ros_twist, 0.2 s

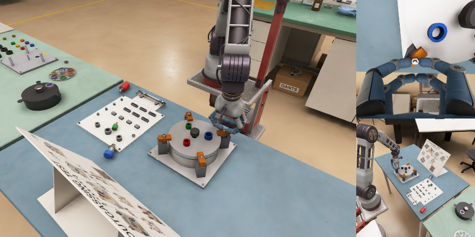R 654 240 90, -13 0 -99, 6 -100 0, 12, tips 19 -14 130, 18 14 131, -18 8 130, -18 -8 130. Base. Camera 1277 475 665, -62 -45 -64, -60 80 2

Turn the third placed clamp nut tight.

twist: {linear: {x: 0.014, y: -0.041, z: 0.002}, angular: {x: 0.01, y: 0.00, z: 2.18}}
gripper: {position: 0.022}
thumb: {thumb_x: 0.000, thumb_y: -0.024, thumb_z: 0.000}
index: {index_x: 0.000, index_y: 0.023, index_z: 0.000}
middle: {middle_x: 0.000, middle_y: 0.031, middle_z: 0.000}
ring: {ring_x: 0.000, ring_y: -0.033, ring_z: 0.000}
cmd_vel: {linear: {x: 0.000, y: 0.000}, angular: {z: 0.00}}
